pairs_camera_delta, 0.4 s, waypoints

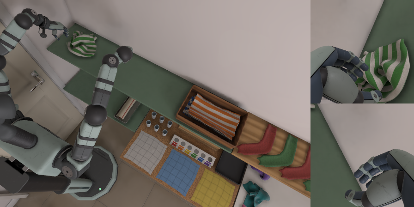R -162 -242 964, -14 35 92, 10 -92 37, 23, tips 13 22 104, 18 57 105, 4 57 105, -11 57 102. L -554 -396 1057, -14 40 90, -76 54 -36, 36, tips 13 -15 104, 18 -64 105, 3 -64 105, -11 -64 102. Base. Camera 1431, 6 -42 -91

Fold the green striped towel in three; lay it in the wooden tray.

R: position x=-1 y=-1 z=+0 thumb thumb_x=+0 thumb_y=+0 thumb_z=+0 index index_x=+0 index_y=+0 index_z=+0 middle middle_x=+0 middle_y=+0 middle_z=+0 ring ring_x=+0 ring_y=+0 ring_z=+0 | L: position x=-64 y=-37 z=+122 rotation rx=+6.1 ry=-0.8 rz=+9.2 grip=+1 thumb thumb_x=+0 thumb_y=+0 thumb_z=+0 index index_x=+0 index_y=+0 index_z=+0 middle middle_x=+0 middle_y=+0 middle_z=+0 ring ring_x=+0 ring_y=+0 ring_z=+0 | base forward=+0 left=+0 turn_left=+0.0
